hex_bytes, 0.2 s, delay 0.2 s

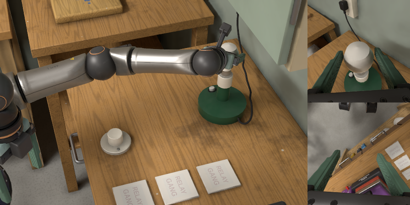R -261 733 547, 0 100 0, 47 0 88, 80. L 204 840 1061, 37 49 79, 90 0 -43, 68. Camera 1054, -1 70 72, 100 1 0

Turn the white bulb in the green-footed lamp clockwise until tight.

8008008008008008000008057F98038008008003F6
